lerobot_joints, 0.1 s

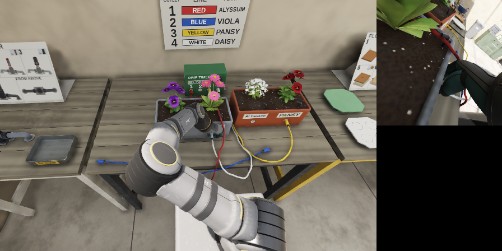R joints -73 61 -67 113 31 46 95, 448 27 892, 16 9 -98, -11 -99 -11, 9, tips 12 29 104, 20 50 106, 7 51 105. Torso joints 595. Base. Head -3 53. Camera 13 156 1558, 60 -3 -80, -5 -100 0
{"j1.pos": -72.9, "j2.pos": 60.6, "j3.pos": -66.6, "j4.pos": 112.6, "j5.pos": 31.2, "j6.pos": 46.4, "j7.pos": 95.0, "grip.pos": 11, "thumb_x.pos": 11.6, "thumb_y.pos": 29.1, "thumb_z.pos": 104.5, "index_x.pos": 19.6, "index_y.pos": 49.9, "index_z.pos": 105.8, "middle_x.pos": 7.1, "middle_y.pos": 51.1, "middle_z.pos": 105.3, "t1.pos": 595.0, "forward.pos": 0.0, "left.pos": 0.0, "turn_left.pos": 0.0, "pan.pos": -2.8, "tilt.pos": 53.4}

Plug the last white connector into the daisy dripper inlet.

{"j1.pos": -72.5, "j2.pos": 60.7, "j3.pos": -66.6, "j4.pos": 112.0, "j5.pos": 31.2, "j6.pos": 46.5, "j7.pos": 94.9, "grip.pos": 0, "thumb_x.pos": 15.7, "thumb_y.pos": 53.8, "thumb_z.pos": 93.6, "index_x.pos": 17.4, "index_y.pos": 36.4, "index_z.pos": 100.5, "middle_x.pos": 5.0, "middle_y.pos": 38.4, "middle_z.pos": 99.5, "t1.pos": 595.1, "forward.pos": 0.0, "left.pos": 0.0, "turn_left.pos": 0.0, "pan.pos": -2.9, "tilt.pos": 53.4}
